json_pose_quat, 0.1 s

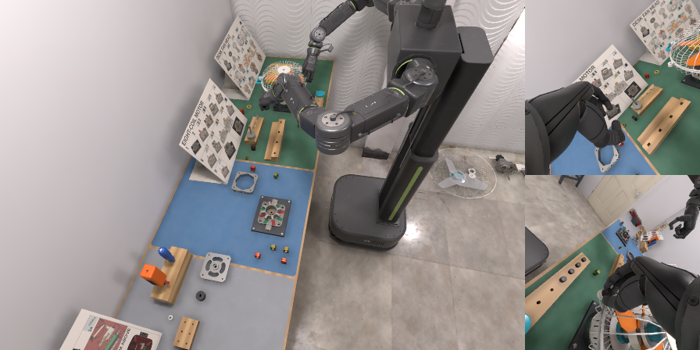R 434 -239 178, 17 5 -98, 1 100 6, 8, tips 11 27 104, 20 48 105, 5 47 105, -9 36 47, -18 35 43. L 543 127 310, -3 -14 -99, -97 25 0, 12, tips 14 -22 90, 15 -56 92, 5 -37 62, -8 -34 55, -18 -34 49. Base. Camera 303 985 1127, 20 -54 -82, -97 -22 -9
{"right": {"position": [0.434, -0.239, 0.178], "rotation": [0.087, 0.007, 0.996, 0.028], "gripper": 0.008, "thumb": [0.011, 0.027, 0.104], "index": [0.020, 0.048, 0.105], "middle": [0.005, 0.047, 0.105], "ring": [-0.009, 0.036, 0.047], "little": [-0.018, 0.035, 0.043]}, "left": {"position": [0.543, 0.127, 0.310], "rotation": [0.055, 0.612, -0.788, 0.045], "gripper": 0.012, "thumb": [0.014, -0.022, 0.090], "index": [0.015, -0.056, 0.092], "middle": [0.005, -0.037, 0.062], "ring": [-0.008, -0.034, 0.055], "little": [-0.018, -0.034, 0.049]}, "base": [0.000, 0.000, 0.000]}

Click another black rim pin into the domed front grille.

{"right": {"position": [0.434, -0.240, 0.177], "rotation": [0.086, 0.007, 0.996, 0.028], "thumb": [0.011, 0.026, 0.104], "middle": [0.005, 0.048, 0.104], "little": [-0.018, 0.034, 0.043]}, "left": {"position": [0.543, 0.126, 0.310], "gripper": 0.011, "index": [0.015, -0.056, 0.091], "ring": [-0.008, -0.034, 0.056]}}
